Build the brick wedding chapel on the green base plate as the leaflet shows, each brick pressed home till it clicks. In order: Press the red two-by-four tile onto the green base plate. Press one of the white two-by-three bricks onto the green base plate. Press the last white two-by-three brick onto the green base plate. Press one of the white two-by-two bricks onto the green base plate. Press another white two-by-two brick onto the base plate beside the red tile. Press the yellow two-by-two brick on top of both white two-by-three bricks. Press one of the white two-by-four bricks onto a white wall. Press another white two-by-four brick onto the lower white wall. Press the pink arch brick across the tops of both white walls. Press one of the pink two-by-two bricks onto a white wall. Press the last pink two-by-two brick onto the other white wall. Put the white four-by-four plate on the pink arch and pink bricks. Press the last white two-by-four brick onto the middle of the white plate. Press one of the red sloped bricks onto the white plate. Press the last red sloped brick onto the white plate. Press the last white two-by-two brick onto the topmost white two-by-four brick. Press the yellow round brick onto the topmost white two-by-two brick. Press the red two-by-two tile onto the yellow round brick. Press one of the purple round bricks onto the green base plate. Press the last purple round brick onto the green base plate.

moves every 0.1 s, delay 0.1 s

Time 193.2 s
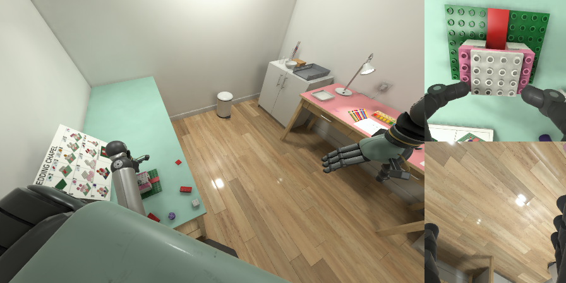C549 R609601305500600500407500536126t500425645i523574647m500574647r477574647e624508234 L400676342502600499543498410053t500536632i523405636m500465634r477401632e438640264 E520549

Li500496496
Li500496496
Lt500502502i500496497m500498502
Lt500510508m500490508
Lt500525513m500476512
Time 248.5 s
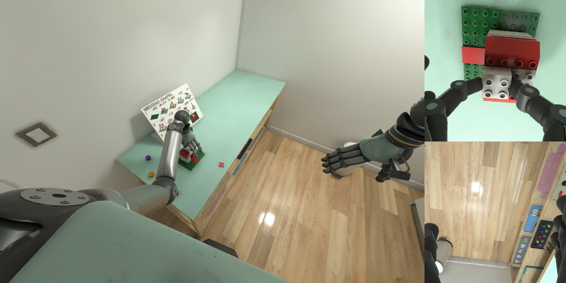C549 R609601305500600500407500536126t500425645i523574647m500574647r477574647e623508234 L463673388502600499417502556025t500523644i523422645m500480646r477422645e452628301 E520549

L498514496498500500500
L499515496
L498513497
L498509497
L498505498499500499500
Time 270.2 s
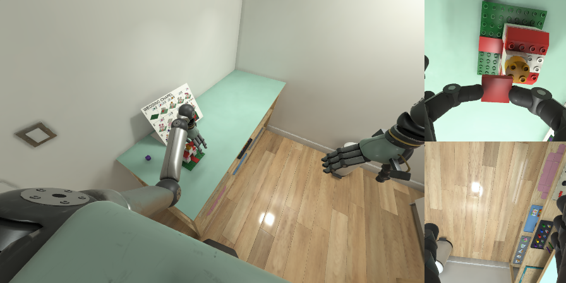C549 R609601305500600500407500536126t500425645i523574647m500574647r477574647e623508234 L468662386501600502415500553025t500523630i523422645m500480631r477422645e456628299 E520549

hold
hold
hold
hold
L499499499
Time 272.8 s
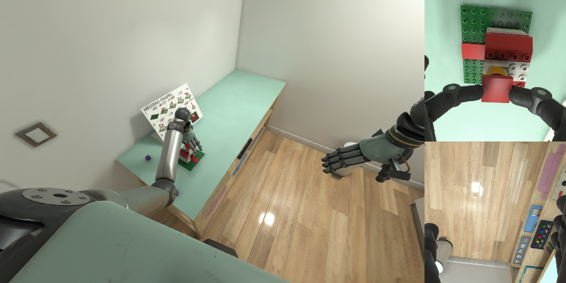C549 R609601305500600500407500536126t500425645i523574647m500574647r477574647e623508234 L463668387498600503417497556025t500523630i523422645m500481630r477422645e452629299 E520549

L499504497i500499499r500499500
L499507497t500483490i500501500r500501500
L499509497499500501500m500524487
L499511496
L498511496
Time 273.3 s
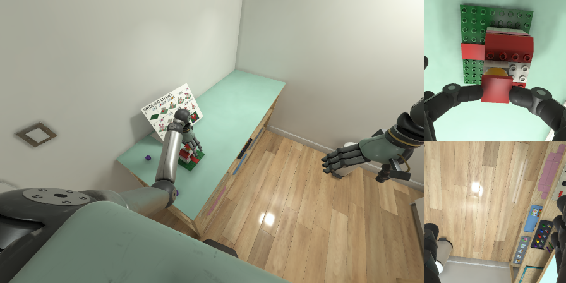C549 R609601305500600500407500536126t500425645i523574647m500574647r477574647e623508234 L463669387498600503418497556025t500523629i523422645m500480630r477422645e451629299 E520549

L498514496
hold
Lt500483492m500524487
L498508497
L499504498
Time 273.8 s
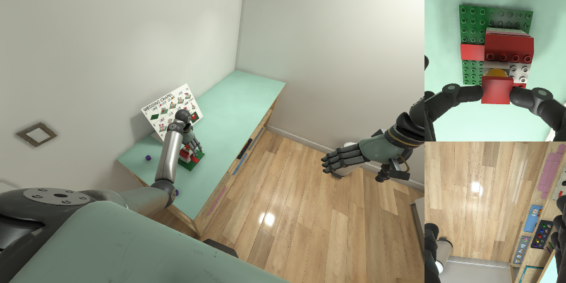C549 R609601305500600501407500536126t500425645i523574647m500574647r477574647e623508235 L462669388498600504418496556025t500523628i523422645m500480629r477422645e451629299 E520549

L499502499499500499500
L499500499500500499500
L499500499
L499500499
hold
hold
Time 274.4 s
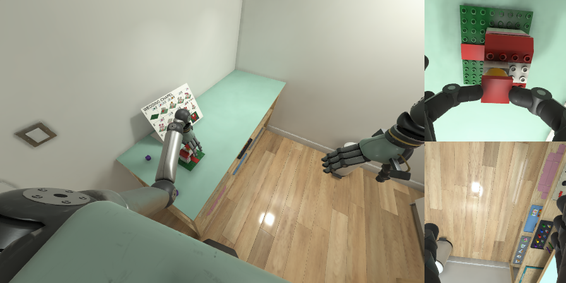C549 R609601305500600500407500536126t500425645i523574647m500574647r477574647e623508234 L463669387498600503418497556025t500523629i523422645m500480630r477422645e452629299 E520549

Lt500492496m500514494
L499499499t500500499m500501500
Lt500501500m500499500
L499499499t500501500
L499498499t500502500m500498500
L499497499m500498500
L500494499t500505500i500494497m500495500r500494497
L500490499t500507500i500485492m500492500r500487493
L499484500i500483490r500486492
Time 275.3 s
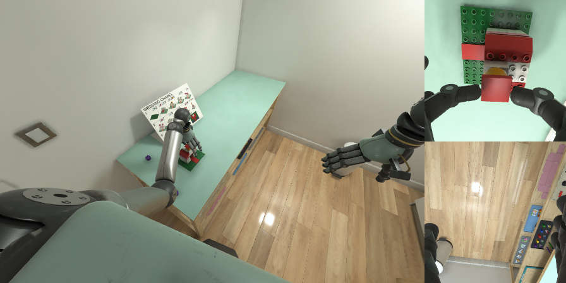C549 R609601305500600500407500536126t500425645i523574647m500574647r477574647e623508234 L463667387498600503418497556030t500525629i523421644m500478630r477421644e452629298 E520549

L499482500i500485490r500487492
L500488499i500489492r500489492
Li500493494r500491493
L499499499i500496496r500493495
hold
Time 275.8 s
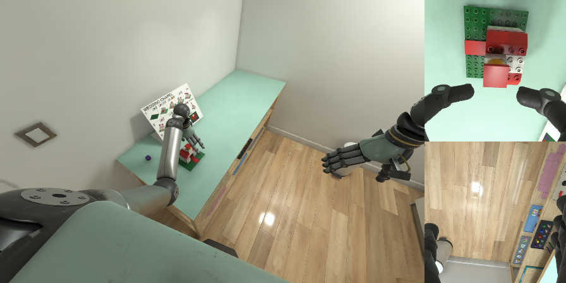C549 R609601305500600500407500536126t500425645i523574647m500574647r477574647e623508234 L463661387498600503418497557043t500531629i523399631m500471630r477402633e454628300 E520549

Li500496496
Lt500505506i500496496m500494506
Lt500518515m500481514
Lt500533517m500466516
Lt500537510m500463509
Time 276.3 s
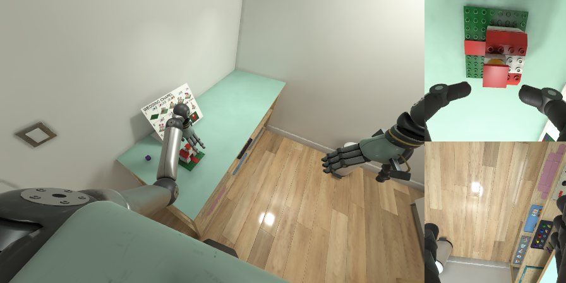C549 R609601305500600500407500536126t500425645i523574647m500574647r477574647e623508234 L462661387498600503418497557056t500537635i523402633m500463637r477398630e454628300 E520549

Lr500500499
Lt500515498i500496496
Lr500499499
Lt500503499
L499499498t500499500i500495496m500503501
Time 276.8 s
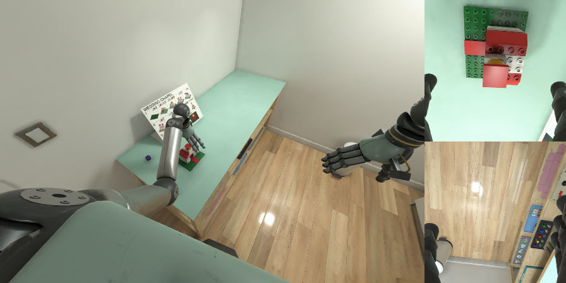C549 R609601305500600500407500536126t500425645i523574647m500574647r477574647e623508234 L462661387498600503418497556126t500574645i523402633m500426646r477397629e454628300 E520549

L497500491500499500500t500495500m500506500
L495501482500498500500t500491500m500509500
L492502475500498500500t500489500m500510500
L491503471500498500500t500490500m500510500
L491504469499497500500t500492500m500511500
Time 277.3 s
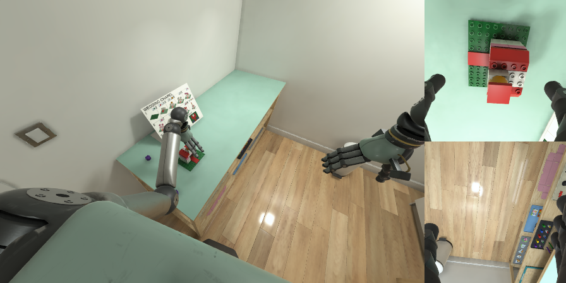C549 R609601305500600500407500536126t500425645i523574647m500574647r477574647e623508234 L460662379498600503416497554110t500565645i523399630m500437647r477397629e454631294 E520549

L491505470499497499500t500494500m500511500
L492506470499497499500t500494500m500512500
L492506470500497500500t500494500m500512500
L492507469500497500500t500493499m500512500
L492508470499498500500t500492499m500510500
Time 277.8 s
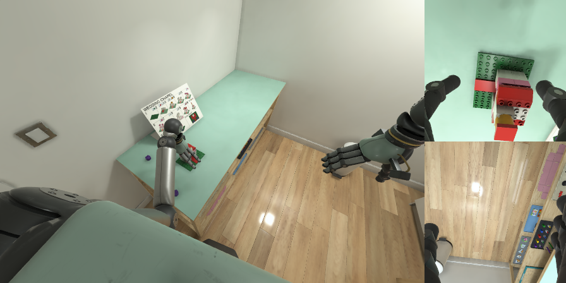C549 R609601305500600500407500536126t500425645i523574647m500574647r477574647e623508234 L455665362499600502413498549083t500556646i523398630m500455647r477397629e454637279 E520549

L493509471499498500500t500491500m500505500
L493511470499497500500t500491500m500504500
L493512471t500491500m500502500
L494512472500498499500t500491500
L494513473500498499500t500497500i500500499m500511499r500502502
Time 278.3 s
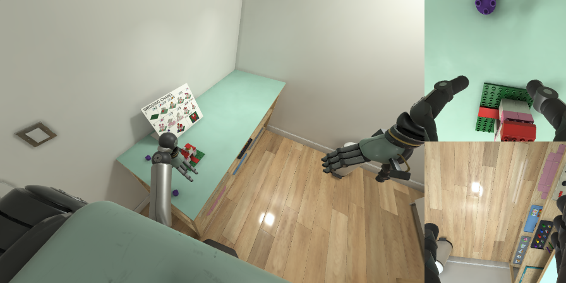C549 R609601305500600500407500536126t500425645i523574647m500574647r477574647e623508234 L452671347499600501411499546064t500544645i523398630m500462647r477397629e454640263 E520549

L494515473499498500500i500499499m500501500r500500501
L494518474499497500500t500498500
L495519475t500497500m500495500e492499472
L495521477500498499500i500497497e486498472
L494522479500498500500r500499499e486498476
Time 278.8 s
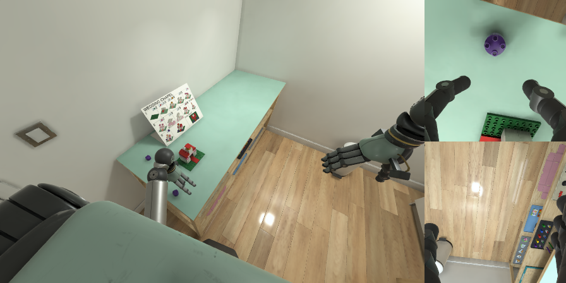C549 R609601305500600500407500536126t500425645i523574647m500574647r477574647e623508235 L449680333500600501409499542058t500540645i523399631m500464647r477398630e453640247 E520549

L494521484500498500500e492498483
L495516490i500497497e496498490
L497509495e498499496
L499503498e499500500
Le500500501
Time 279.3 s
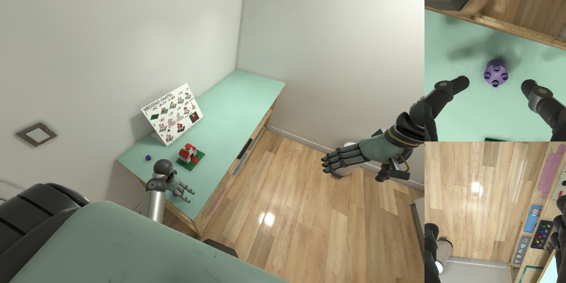C549 R609601305500600500407500536126t500425645i523574647m500574647r477574647e623508235 L447689327500600500408500540058t500539645i523400632m500463646r477399630e448639238 E520549

hold
L499500499t500498500i500497498m500502500
L498507500499499499500t500495500m500505500
L498513501t500491500m500508500
L498514500500499500500t500489500m500511500
L499511499t500488500m500512500
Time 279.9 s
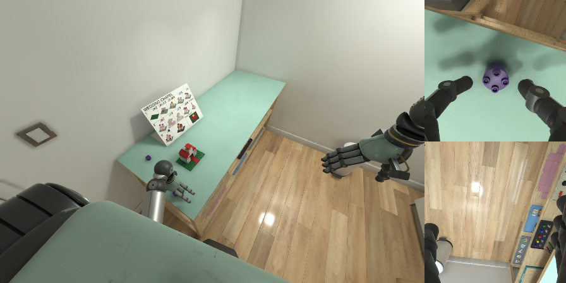C549 R609601305500600500407500536126t500425645i523574647m500574647r477574647e623508235 L446693328500600500408501539048t500534645i523398629m500468647r477399630e448639239 E520549

L499506499t500488499m500512500
Lt500496499m500504499r500499499
Lt500488497i500504503m500516495r500501501
Lt500480492i500506505m500528487r500504503
Lt500475489i500506505m500536482r500506505
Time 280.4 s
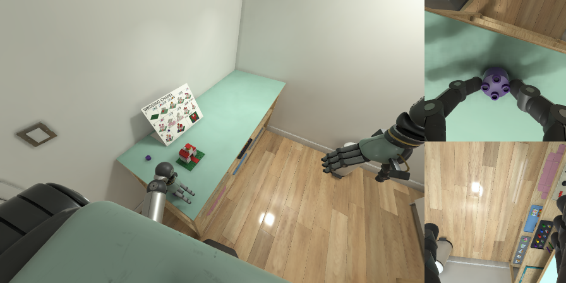C549 R609601305500600500407500536126t500425645i523574647m500574647r477574647e623508235 L446695328500600500408500538027t500524645i523400631m500479646r477400631e447639238 E520549

Li500506505r500507505
Lt500476490i500506505m500536482r500506505
L499499499i500507505r500507505
L499494499i500507504r500507504
L499488499i500507504r500505503
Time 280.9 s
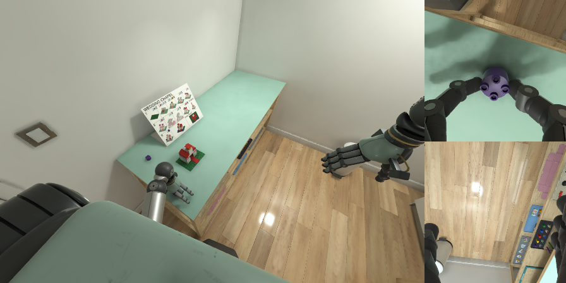C549 R609601305500600500407500536126t500425645i523574647m500574647r477574647e623508235 L446695327500600500408500538025t500522644i523409638m500479646r477409639e447639238 E520549

L499482500i500507504r500504502
L499480500i500507504r500505503
L499487500i500507503r500505503
hold
Li500504502r500503501
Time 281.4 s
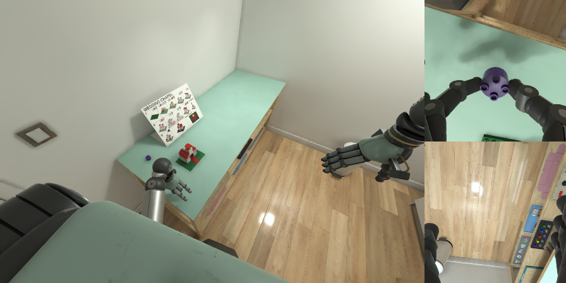C549 R609601305500600500407500536126t500425645i523574647m500574647r477574647e623508235 L446687328500600500408500538025t500522644i523420644m500479646r477417643e450639239 E520549

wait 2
L500499499r500503501
L503497506500497500500
L507493518500492499500
L512490532500488499500
L516490541499484499500
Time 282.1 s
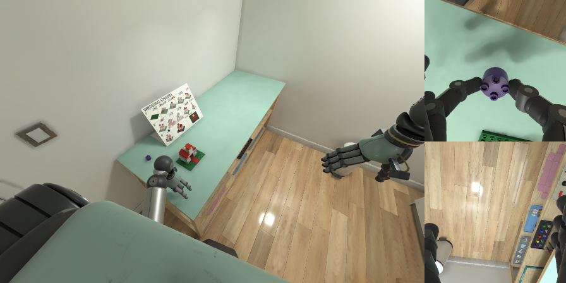C549 R609601305500600500407500536126t500425645i523574647m500574647r477574647e623508235 L448686331501600500406501533025t500522644i523422645m500479646r477422645e450640243 E520549

L519494546499482499500
L519499547500482499500
L519505547501482499500
L518510545501482499500
L517513540501483499500
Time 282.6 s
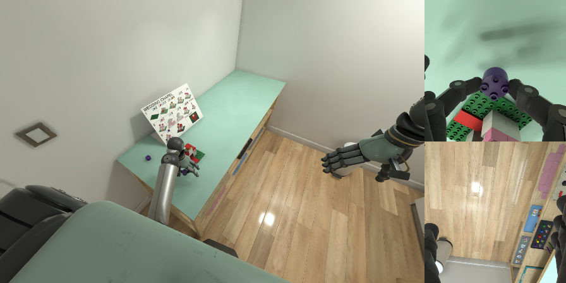C549 R609601305500600500407500536126t500425645i523574647m500574647r477574647e623508234 L459685356502600499400502501025t500522644i523422645m500479646r477422645e449640267 E520549

L514513532501486499500
L508510521501491499500
L503504508
hold
hold
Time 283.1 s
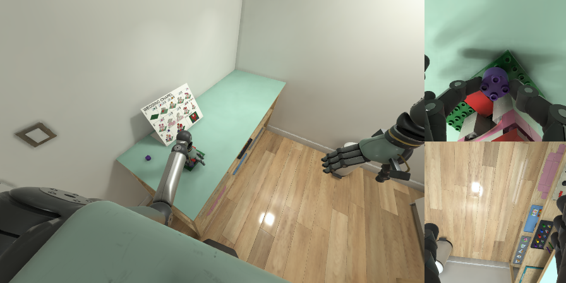C549 R609601305500600500407500536126t500425645i523574647m500574647r477574647e623508234 L466690370504600500402503480025t500522644i523422645m500479646r477422645e449637281 E520549

hold
hold
hold
hold
L499502500
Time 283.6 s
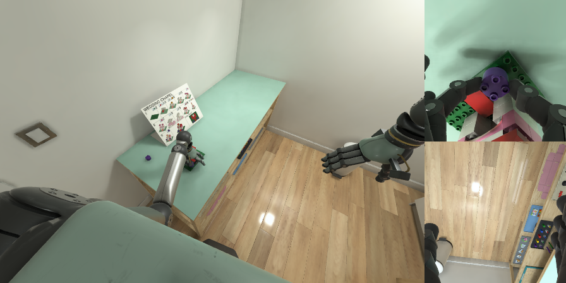C549 R609601305500600500407500536126t500425645i523574647m500574647r477574647e623508234 L466690370504600500402504480025t500522644i523422645m500479646r477422645e450637281 E520549

L498504501500499500500
L498506501
L499506500500500500500
L499503499
hold
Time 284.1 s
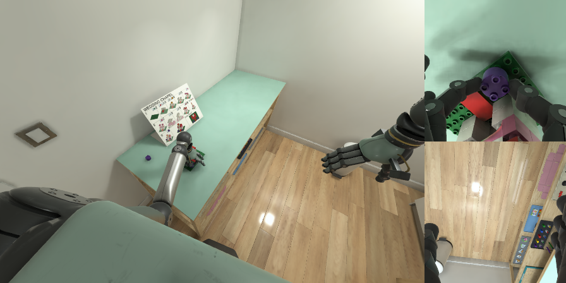C549 R609601305500600500407500536126t500425645i523574647m500574647r477574647e623508234 L465693371504600500402504479025t500522644i523422645m500479646r477422645e449637281 E520549

L499500499
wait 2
L499504498
L499509497499500500500
L498512496
L498514496
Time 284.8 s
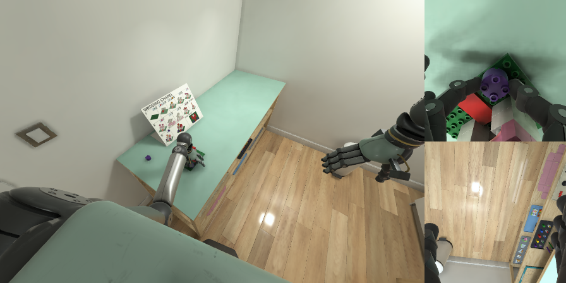C549 R609601305500600500407500536126t500425645i523574647m500574647r477574647e623508235 L465694371504600500402504479025t500522644i523422645m500479646r477422645e449637282 E520549

L498513496
L498512496
L499508497
L499505498
L499503498
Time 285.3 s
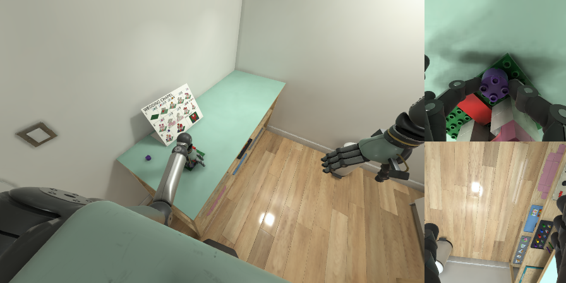C549 R609602305500600500407500536126t500425645i523574647m500574647r477574647e623508235 L465695372504600500402504479024t500521644i523422645m500479645r477422645e449637282 E520549

L499501499500500500500
L499501499
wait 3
L499501499t500488496m500519493
L499500499t500501500m500501500
Lm500499500
L499500499
L499499499t500501500
L500497499m500500499
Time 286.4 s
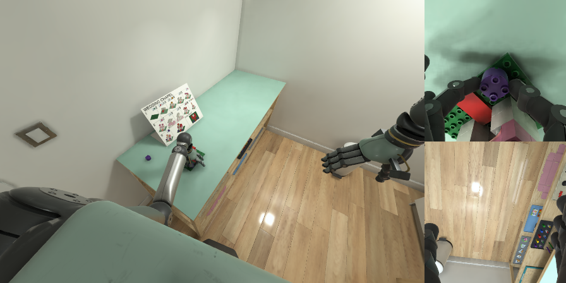C549 R609601305500600500407500536126t500425645i523574647m500574647r477574647e623508234 L465694371504600500402503479029t500524644i523422645m500477646r477422645e449637281 E520549

L500493499t500505500i500498499m500496500r500498499
L499489499t500510500i500487493m500491500r500488494
L499486499t500514500i500486492m500488500r500486492
L498485498500501500500i500486492m500490501r500486492
L490486489500503500500t500507501i500487491r500487491
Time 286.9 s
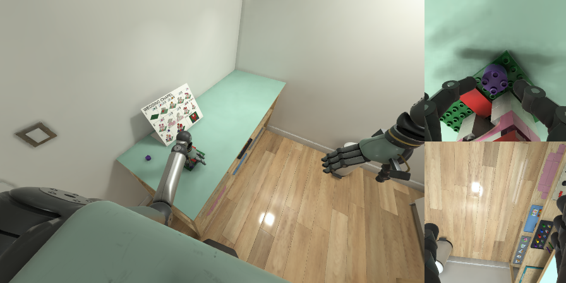C549 R609601305500600500407500536126t500425645i523574647m500574647r477574647e623508234 L465690371504600500402503479045t500532644i523413641m500469646r477413641e449637281 E520549

L479488480500506500500i500489492r500489492
L466488475500509500500i500493494r500493494
L456486478500510500500i500496496r500496496
L450487488500509501500i500498498
L448489499500507501500i500496497e489499507
